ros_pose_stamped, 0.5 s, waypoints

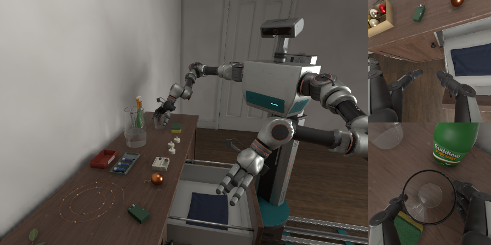R 579 -429 856, 54 2 -84, 4 -100 0, 96, tips 0 -58 145, 23 55 147, 0 56 147, -23 55 147. L 699 347 916, 54 -20 -82, -73 -60 -33, 26, tips 0 23 145, 23 -101 131, 0 -21 146, -23 -103 129. Base. Camera 1091 716 1343, -48 -79 -37, -86 51 2
right_pose: {position: {x: 0.5787, y: -0.4291, z: 0.8556}, orientation: {x: -0.959, y: -0.019, z: -0.283, w: 0.004}}
right_gripper: {position: 0.0955}
right_thumb: {thumb_x: 0.0000, thumb_y: -0.0576, thumb_z: 0.1448}
right_index: {index_x: 0.0230, index_y: 0.0547, index_z: 0.1466}
right_middle: {middle_x: 0.0000, middle_y: 0.0556, middle_z: 0.1468}
right_ring: {ring_x: -0.0230, ring_y: 0.0554, ring_z: 0.1469}
left_pose: {position: {x: 0.6988, y: 0.3466, z: 0.9158}, orientation: {x: -0.843, y: 0.446, z: -0.299, w: 0.039}}
left_gripper: {position: 0.0265}
left_thumb: {thumb_x: 0.0000, thumb_y: 0.0230, thumb_z: 0.1449}
left_index: {index_x: 0.0230, index_y: -0.1008, index_z: 0.1309}
left_middle: {middle_x: 0.0000, middle_y: -0.0212, middle_z: 0.1465}
left_ring: {ring_x: -0.0230, ring_y: -0.1027, ring_z: 0.1291}
base: {forward: 0.0000, left: 0.0000, turn_left: 0.000}

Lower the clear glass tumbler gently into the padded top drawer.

right_pose: {position: {x: 0.5789, y: -0.4299, z: 0.8561}, orientation: {x: -0.958, y: -0.020, z: -0.286, w: 0.001}}
right_gripper: {position: 0.0642}
right_thumb: {thumb_x: 0.0000, thumb_y: -0.0435, thumb_z: 0.1449}
right_index: {index_x: 0.0230, index_y: 0.0383, index_z: 0.1466}
right_middle: {middle_x: 0.0000, middle_y: 0.0404, middle_z: 0.1468}
right_ring: {ring_x: -0.0230, ring_y: 0.0369, ring_z: 0.1469}
left_pose: {position: {x: 0.6989, y: 0.3466, z: 0.9155}, orientation: {x: -0.843, y: 0.446, z: -0.299, w: 0.039}}
left_gripper: {position: 0.0263}
left_thumb: {thumb_x: 0.0000, thumb_y: 0.0227, thumb_z: 0.1448}
left_index: {index_x: 0.0230, index_y: -0.1031, index_z: 0.1293}
left_middle: {middle_x: 0.0000, middle_y: -0.0211, middle_z: 0.1463}
left_ring: {ring_x: -0.0230, ring_y: -0.1018, ring_z: 0.1298}
base: {forward: 0.0003, left: -0.0002, turn_left: 0.000}
